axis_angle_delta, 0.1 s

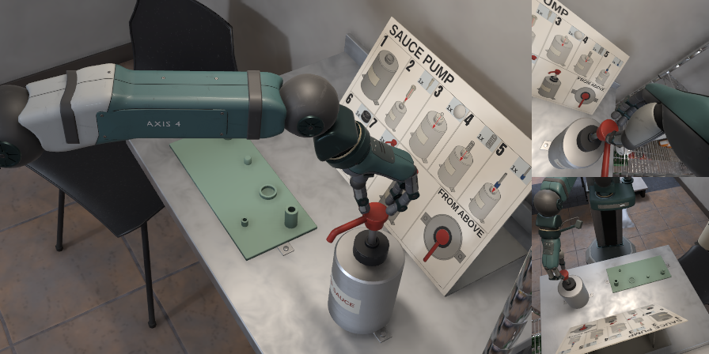R 746 -200 271, 0 -2 -100, 96 -27 0, 22, tips 14 27 126, 25 66 127, 7 64 127. Camera 353 -771 1075, 24 62 -74, 94 -35 0

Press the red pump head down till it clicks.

position: -0.1 0.0 1.0; rotation: 0.68 -0.21 0.70 0.2; gripper: 1.5; thumb: 0.1 0.6 -0.1; index: -0.1 -0.4 -0.1; middle: -0.1 -0.3 -0.1
